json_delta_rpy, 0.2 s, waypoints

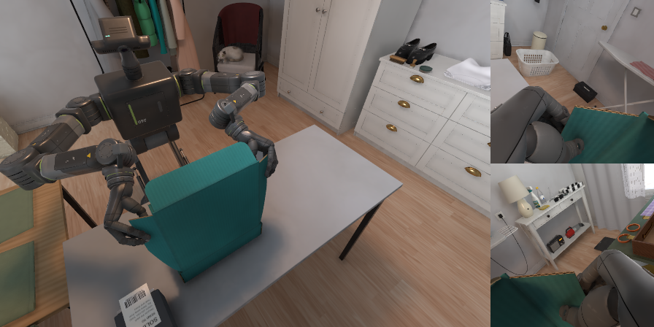R 714 -187 279, 74 38 -55, 44 -90 -2, 2, tips 14 33 125, 20 49 125, 4 52 125, -13 58 122, -27 49 109. L 712 162 279, 74 -38 -55, -44 -90 2, 1, tips 15 -37 124, 21 -51 125, 4 -56 126, -13 -64 122, -28 -49 109. Base. Camera 1069 -138 782, -59 38 -71, 56 83 -1

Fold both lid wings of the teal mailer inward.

{"right": {"position": {"x": -1.9, "y": 3.1, "z": -0.4}, "rotation": {"roll": 0.2, "pitch": 0.2, "yaw": -4.8}, "grip": 0.00, "thumb": {"thumb_x": 2.9, "thumb_y": 13.7, "thumb_z": -4.0}, "index": {"index_x": 0.6, "index_y": -1.7, "index_z": -0.9}, "middle": {"middle_x": 0.2, "middle_y": -2.2, "middle_z": -1.1}, "ring": {"ring_x": 0.2, "ring_y": -2.4, "ring_z": -0.9}, "little": {"little_x": -0.1, "little_y": 1.4, "little_z": 0.0}}, "left": {"position": {"x": -2.6, "y": -3.0, "z": -0.4}, "rotation": {"roll": -0.3, "pitch": 0.1, "yaw": 5.1}, "grip": 0.00, "thumb": {"thumb_x": 3.8, "thumb_y": -11.4, "thumb_z": -3.4}, "index": {"index_x": -0.3, "index_y": 3.7, "index_z": -1.3}, "middle": {"middle_x": 0.2, "middle_y": 8.2, "middle_z": -4.1}, "ring": {"ring_x": 0.2, "ring_y": 3.1, "ring_z": -1.0}, "little": {"little_x": 0.1, "little_y": 0.0, "little_z": 0.0}}, "base": {"forward": 0.7, "left": 0.0, "turn_left": 0.0}}
